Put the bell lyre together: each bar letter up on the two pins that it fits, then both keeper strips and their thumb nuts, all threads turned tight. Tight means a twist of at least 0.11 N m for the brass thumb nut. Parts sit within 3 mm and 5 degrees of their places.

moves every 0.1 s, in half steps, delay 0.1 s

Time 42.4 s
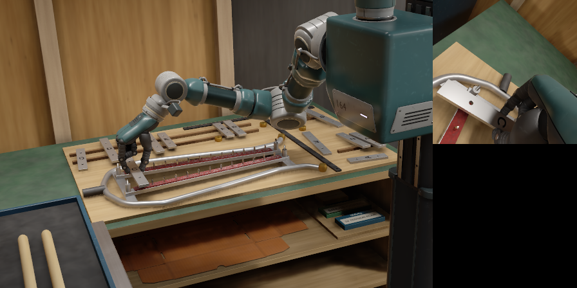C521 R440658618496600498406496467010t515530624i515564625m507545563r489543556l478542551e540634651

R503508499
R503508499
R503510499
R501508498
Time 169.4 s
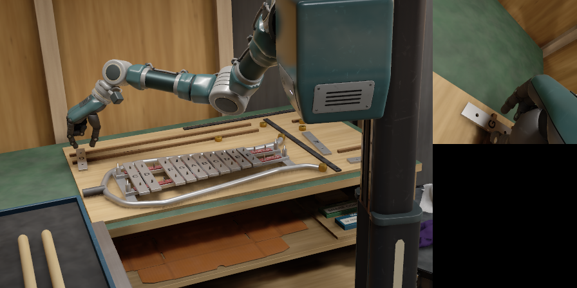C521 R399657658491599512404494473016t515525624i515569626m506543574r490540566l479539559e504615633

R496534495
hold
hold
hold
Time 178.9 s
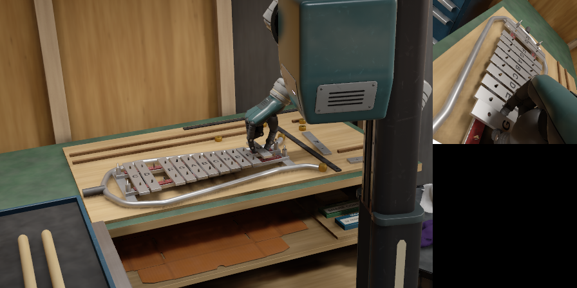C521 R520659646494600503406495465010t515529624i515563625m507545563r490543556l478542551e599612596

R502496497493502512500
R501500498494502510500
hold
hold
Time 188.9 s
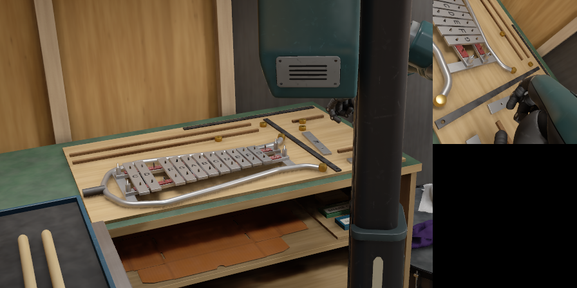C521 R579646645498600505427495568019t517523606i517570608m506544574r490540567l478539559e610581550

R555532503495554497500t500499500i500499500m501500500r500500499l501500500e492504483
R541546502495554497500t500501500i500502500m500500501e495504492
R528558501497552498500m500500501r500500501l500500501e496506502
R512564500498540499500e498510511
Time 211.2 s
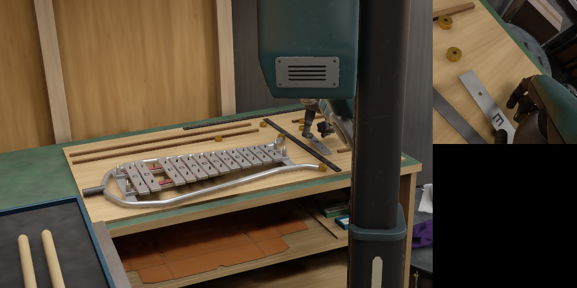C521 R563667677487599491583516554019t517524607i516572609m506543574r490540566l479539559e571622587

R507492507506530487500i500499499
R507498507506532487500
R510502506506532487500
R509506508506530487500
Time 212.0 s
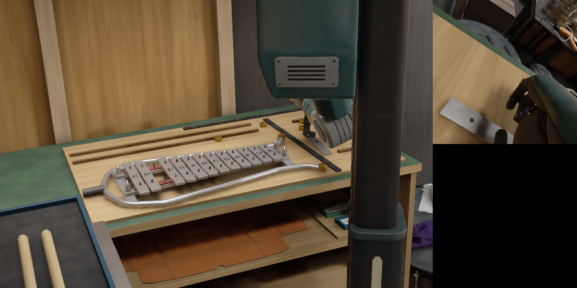C521 R566667681500600500598500521018t517524607i517570608m506543574r490540566l479539559e562625594

hold
hold
R496500495
R491500492
R482500487
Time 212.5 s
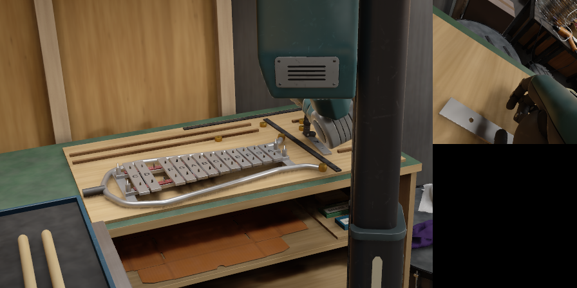C521 R566667681500600500598500521018t517524607i517570608m506543574r490540566l479539559e562625594

R479502485
R482510484e498502496
R487518487
R493518493
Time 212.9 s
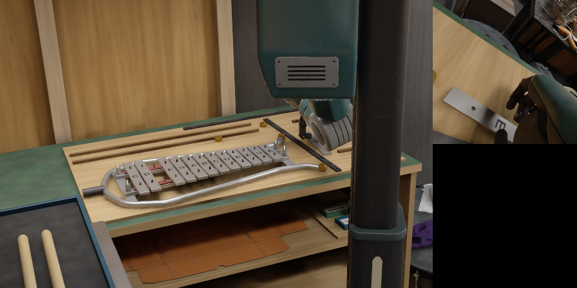C521 R563668678500600500598500522018t517524607i517570608m506543574r490540566l479539559e560625592

R497514498
hold
R501502498
R503500499
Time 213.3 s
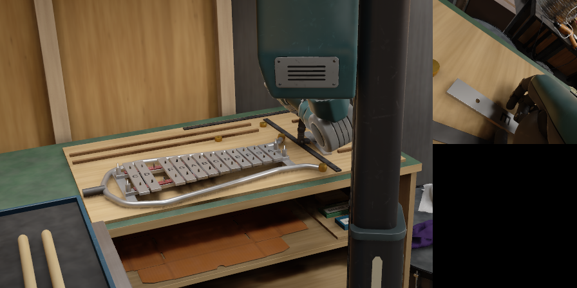C521 R562671678500600500598500522018t517524607i517570608m506543574r490540566l479539559e560626591

R506500501
R509498505
R510498506
R512498507
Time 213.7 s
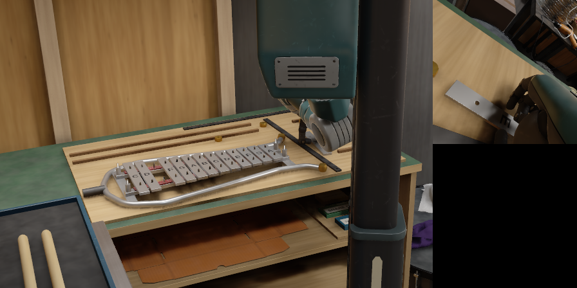C521 R563671678500600500598500521018t517524607i517570608m506543574r490540566l479539559e560626592

R515500507
R515498507
R513500506
R511498505t500501499
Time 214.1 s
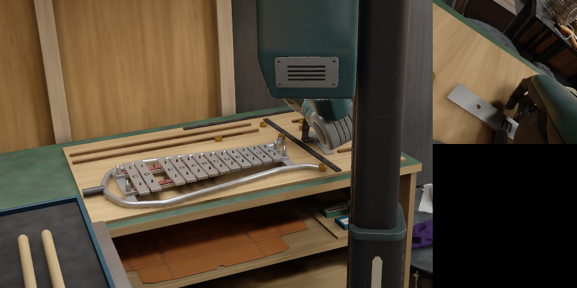C521 R566671680500600500598500522019t517523607i517570608m506543574r490540566l479539559e561625593

R508498502
R502498501
R497500498
R495500497
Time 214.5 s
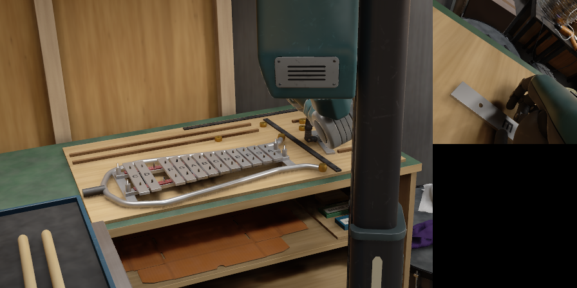C521 R567671681500600500598500522018t517524606i517570608m506543574r490540566l479539559e562625593

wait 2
R499498497
hold
R499498495500504500500
R498498492500510500500
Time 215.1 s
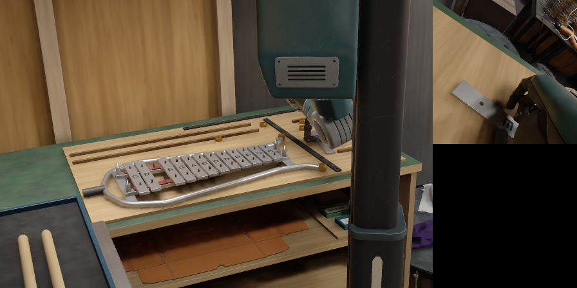C521 R567671681500600500598500522018t517524606i517570608m506543574r490540566l479539559e562625593

R496500488500514500500
R497502489500512500500
R497506493
R499508497
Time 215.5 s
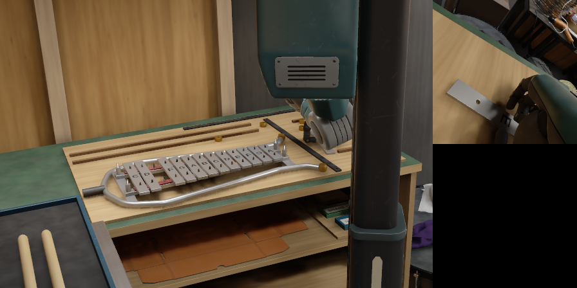C521 R566671679500600500599500514018t517524606i517570608m506543574r490540566l479539559e560625593

R499508497
R499508497
R498498499
Rt500500501
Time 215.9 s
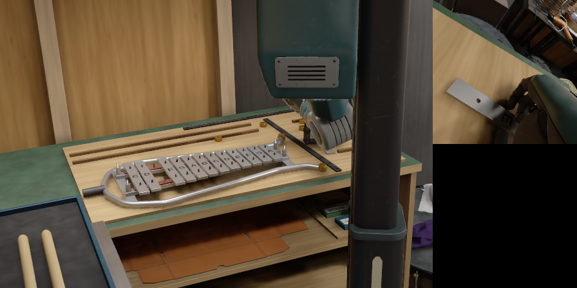C521 R566672679500600501599500513018t517524606i517570607m506543574r490540566l479539559e559625593

hold
hold
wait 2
Rt501505500i501495501
Ri501495500
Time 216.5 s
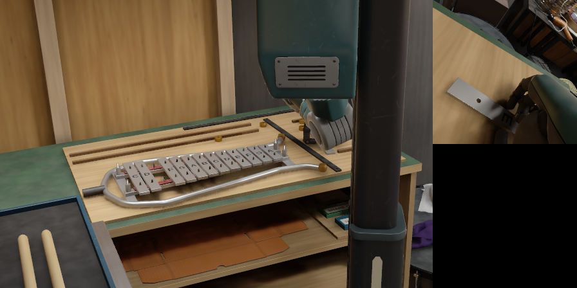C521 R566672679500600500599500513018t517524607i517570608m506543574r490540566l479539559e559625593

Ri501495500
Ri500495500
Rt500498499i500498499
Rt500501498i501496498m500500498r500501498l500500499
Rt500505497i501494497m500500497r500500497l501500497
Rt500507498m500500497r500500497
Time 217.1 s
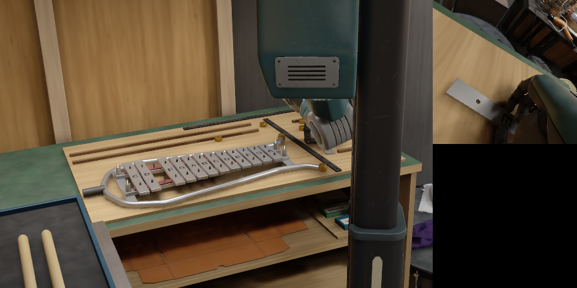C521 R566672679500600500599500513012t517527606i518564607m506543574r490540565l479539559e559625593

Rt501508498i501492498m500500497r500500497l501501497
Ri501492497m500500497r500500497
Rm500500497r500500497l500500498
Rm500500497r500500497l500500498
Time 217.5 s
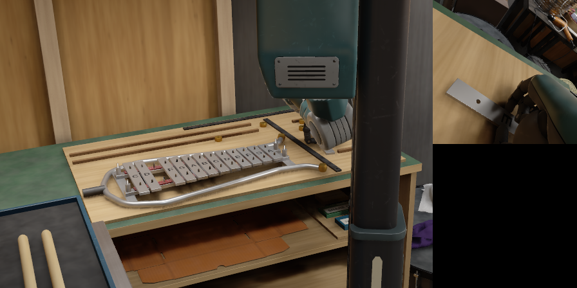C521 R566672679500600500599500514010t517528606i518564608m506543569r490540561l479540556e559625593

hold
R499498497m500500497r500501497l500501498
R499486497
R499468497
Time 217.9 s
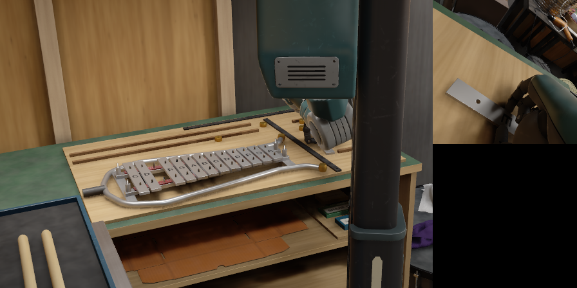C521 R566672679500600500599500514010t517528607i518564608m506543566r491541558l479540553e559625593

R496442495500496500500m500501498r499501499l500501499
R486424492500488500500
R459430479500470500500
R432450466500454500500m500501499r500502499l500500499e526498469
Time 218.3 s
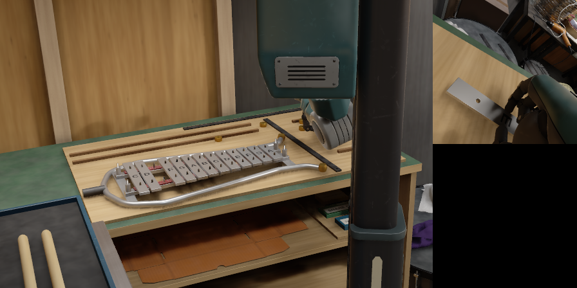C521 R564660678500600500598500519011t518528607i518564608m506544563r490542556l478542552e561625593

R420476458500440500500
R423490460500436500500
R427500462500432500500
R430500464500432500500e544486466
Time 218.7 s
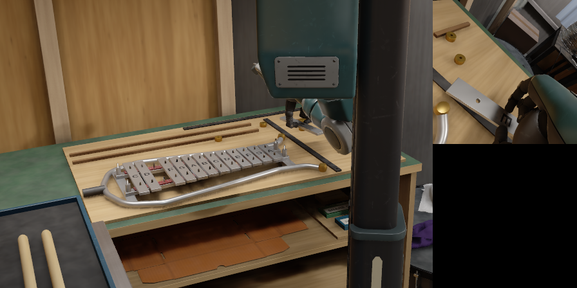C521 R549656671500600500582500557011t518528607i518564608m506545563r490543556l478541551e567625585

R430500464499432502500e556476481
R430500464499434502500e559472492
R430500464499434502500e554470496
R430500464499432502500e547472500
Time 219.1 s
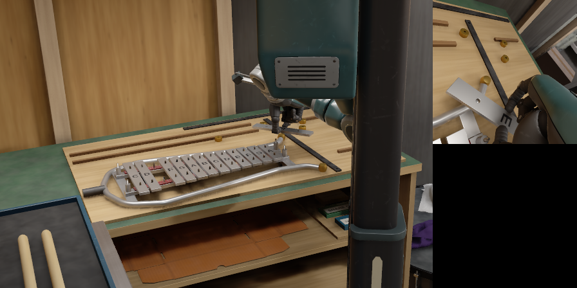C521 R535656664500600500548500588011t518528607i518564608m506545563r490543556l478541551e577621580

R428498465501432503500e544472508
R428498465502432501500e542472516
R430498464500434500500e538470526
R430500464499434502500e534468537
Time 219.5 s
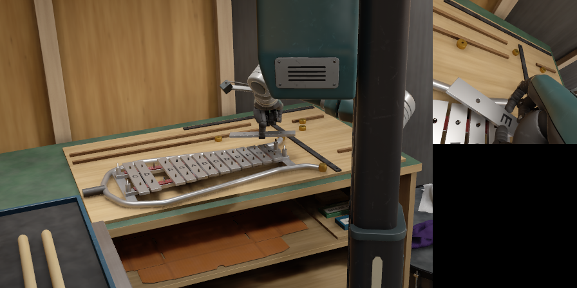C521 R521656657500600500503500600011t518528607i518564608m506545563r490543556l478541551e586615581

R430500464499432502500e530466547
R429500466499432502500e526464558
R429498466500432500500e519462568
R429498466500434500500e511462577
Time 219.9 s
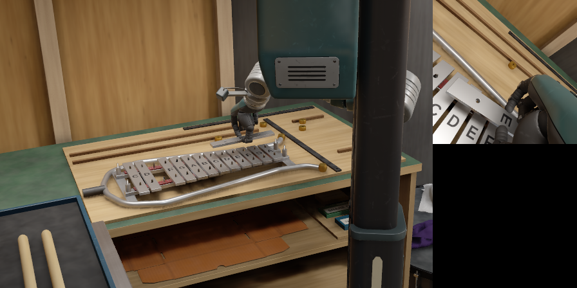C521 R507656650500600499458501591011t518528607i518564608m506545563r490543556l478541551e592609589

R429498466500434500500
R429500466499432502500
R429500466499432502500t499507496
R429498466499434502500
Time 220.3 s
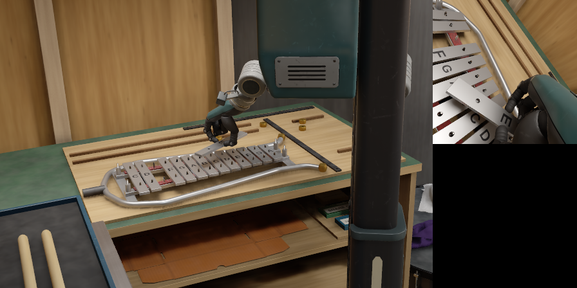C521 R492656642501600499418501557011t518528607i518564608m506545563r490543556l478541551e592599610

R427498467500434500500
R427498467500432500500
R427498467500432500500
R428498465499434502500
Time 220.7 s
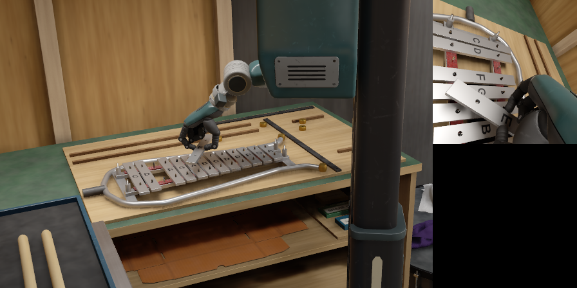C521 R478656635502600500401502513011t517529607i518564608m506545563r490543556l478541551e581589632

R420496463499436502500
R414496461500440500500
R414502464500452500500
R419512467500468500500
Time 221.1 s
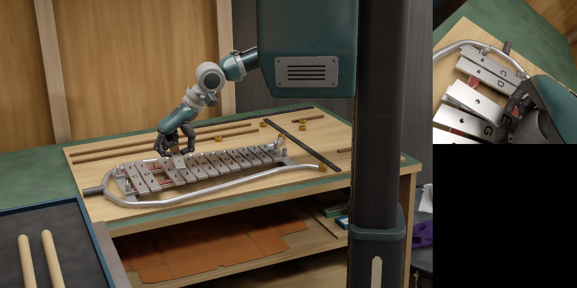C521 R461657627502600500404502472011t517529607i518564608m506545563r490543556l478541551e560581647

R443522475500484500500
R468528483
R493522493501498503500
R499510497
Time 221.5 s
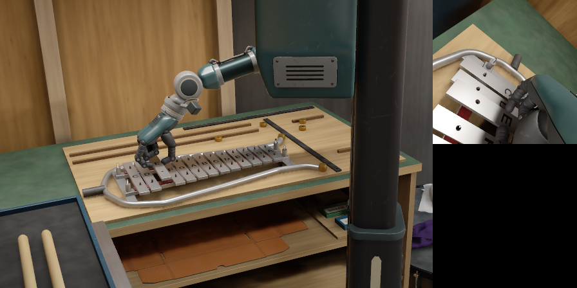C521 R454661624502600500406502465011t517529607i518564608m506545563r490543556l478541551e552588646

R500500500
hold
hold
hold
hold
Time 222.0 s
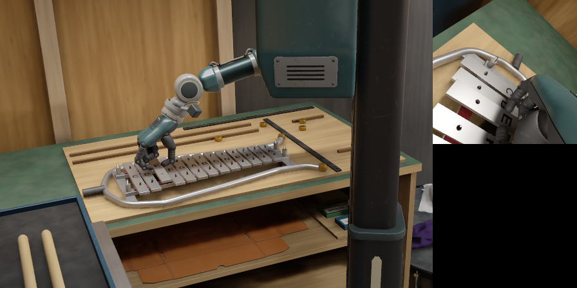C521 R453662624501600500406501465011t517529607i518564608m506545563r490543556l478541551e552589645

R504496498
hold
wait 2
R505498496496500495500
R506498494493500493500
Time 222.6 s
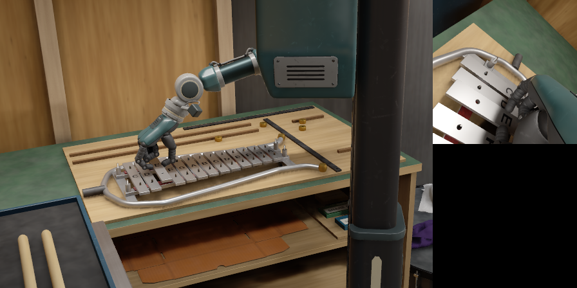C521 R454662624501600500406501465011t517529607i518564608m506545563r490543556l478541551e552589645

R505498496
hold
hold
hold
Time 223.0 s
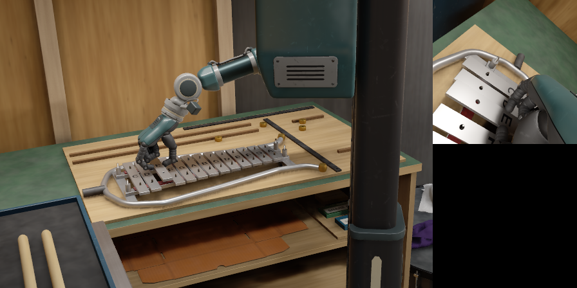C521 R454662623504600497406503465011t517529607i518564608m506545563r490543556l478541551e551588646

R502498497
hold
R503500495
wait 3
R501498498
R501498498499500497500
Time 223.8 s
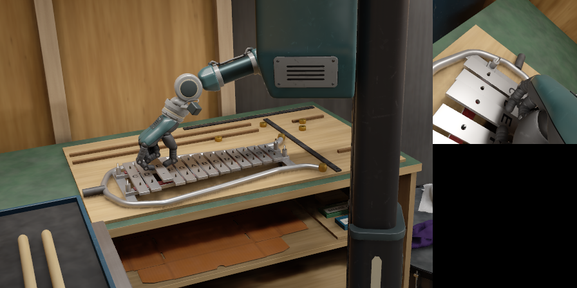C521 R455662623504600497406503465011t517529607i518564608m506545563r490543556l478541551e552588645

hold
R499500497
R499504497
R501506498
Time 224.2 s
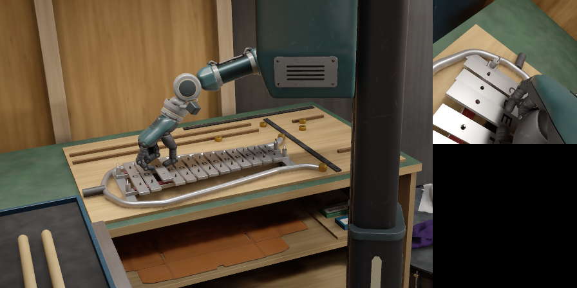C521 R455662623506600496406504465011t517529607i518564608m506545563r490543556l478541551e551588645

R501506498
R501506498
R501506498
hold
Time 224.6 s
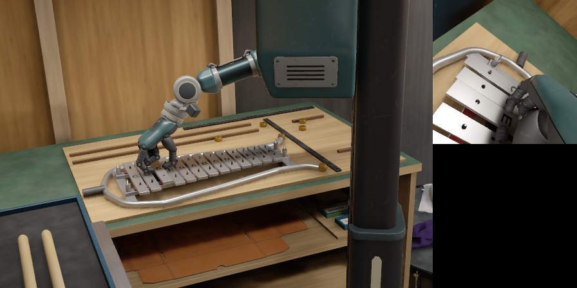C521 R454664623506600496406504465011t517529607i518564608m506545563r490543556l478541551e551589645

R502500497
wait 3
Rt500504498i501495498
Rt501500500i500499500
Rt500499500i500501500
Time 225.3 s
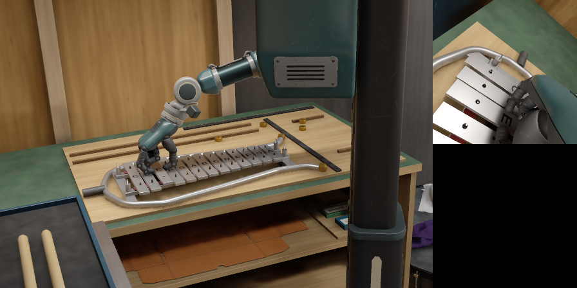C521 R454664623506600496406504465011t517529607i517564608m506545563r490543556l478541551e551590645

Rt500498500i500502500
Rt499497500i500503500
Rt499496500i499505500m500499505r500498504l500499504
R501500498m500498507l500499503
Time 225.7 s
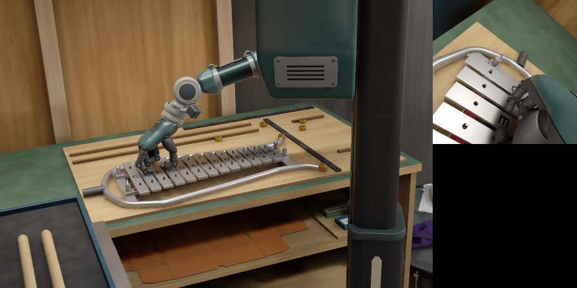C521 R454664623506600496406504465015t517526607i517567608m506545563r490543556l478541551e551590645

Rm500499508r500498507l501498505
Rm500500506r500499504l500500503
Rm500500504r500500503l500500503
Rr500500502l500500502
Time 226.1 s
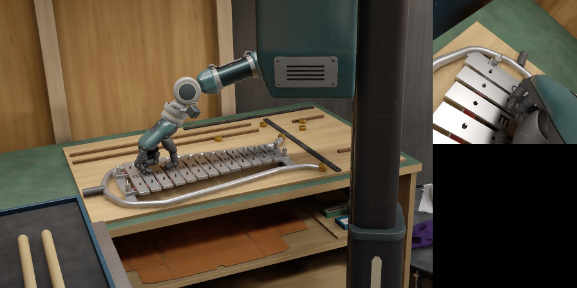C521 R454664623506600496406504465018t517524607i517570608m506544572r490541563l478540556e551590645

Rr500500502
R502486497l501500501
R502462497l501500501
R501442498r500500501
R501434498m500500501
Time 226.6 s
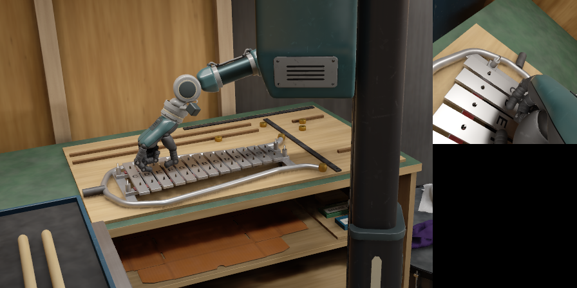C521 R455662623506600496406504465018t517524607i517570608m506543573r490541565l479540558e551588646

R502448497l500499501
R502472497
hold
hold
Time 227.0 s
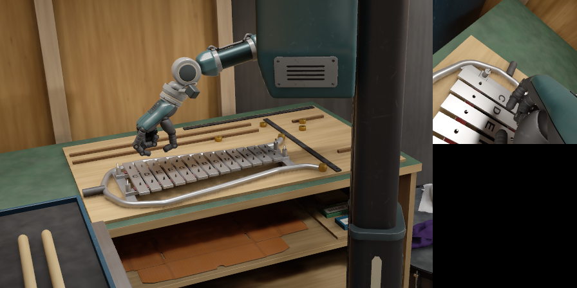C521 R455652623506600496406504465018t517524607i517570608m506543574r490541566l479539559e552582649

hold
hold
Rt501498504i500504505m500500504
Rt501489513i501515515m499502521
Rt501477517i504527516m498522542
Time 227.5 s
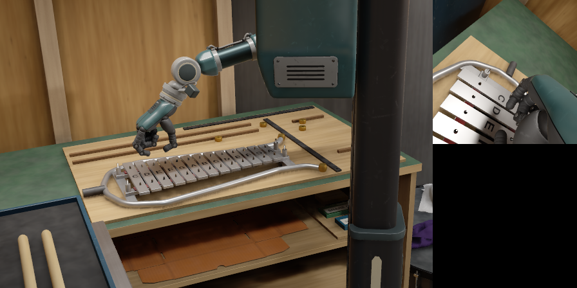C521 R455652623506600496406504465024t517520612i516576616m506542582r490541566l479539559e551582649

Rt499472512i504526509m500555544
Rt500476503i506518501m501553527
Rt498487499m502536508
Rt498494499m501517500
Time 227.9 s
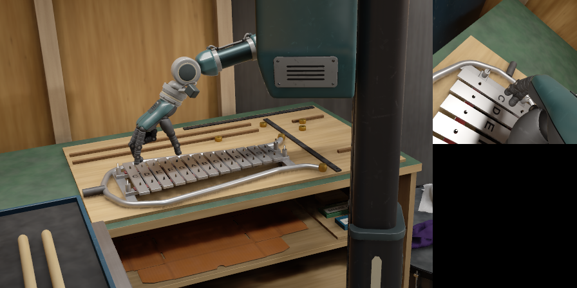C521 R455652623506600496406504465093t517491624i522604625m506595626r490541566l479539559e551582649

Ri501501500
hold
hold
R504498498t500502501
R509490501t500511501i500494501m500494499
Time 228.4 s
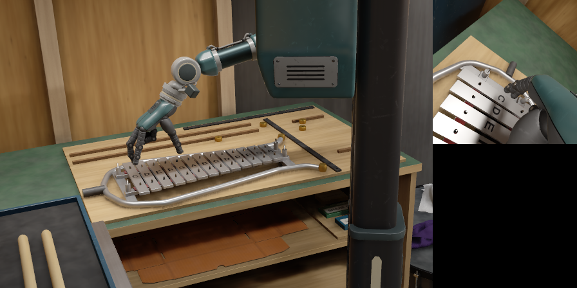C521 R455652623506600496406504465096t515488623i524606624m506606626r490541566l479539559e552581649

R518484504t500516501i500489501m500489499e515478507
R538486511t500514501i500488501m500488500
R555492517t500512500i500488500m500487501e541442513
R571494522t500513500i500489500m500487501e559460499
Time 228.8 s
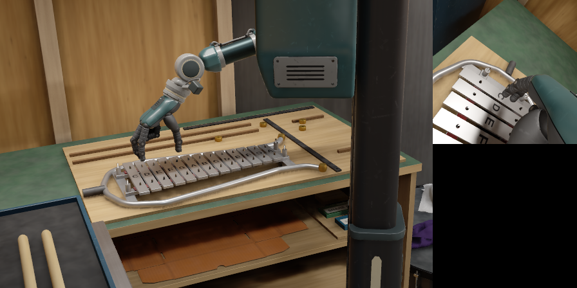C521 R460649625505600496406504465075t515504625i524593626m506594625r490541566l479539559e557574651

R579498525t500511500i500489500m500488500e578486480
R587500530499500502500t500511500i500489500m500488500e593504463
R592500533501500503500t500509500i500489500m500488500e602528440
R596500535t500509500i500488500m500487500e607554417
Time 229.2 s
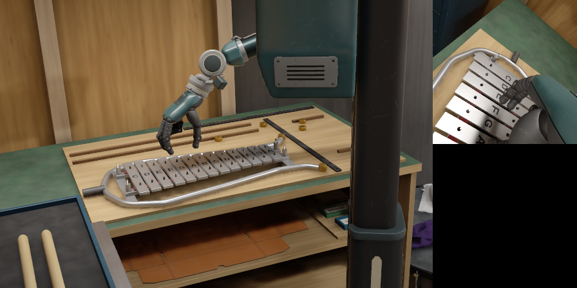C521 R473649630504600496406503465049t515516625i524581626m506580626r490541566l479539559e569572647

R596500535502500501500t500509500i500488500m500492500e595568401
R594500534502498501500t500503499i500497499m500497499e578570395
R592502533502498501500t500499500i500498500m500498500e560566394
R592502533t500499500i500499500m500499500e543562399
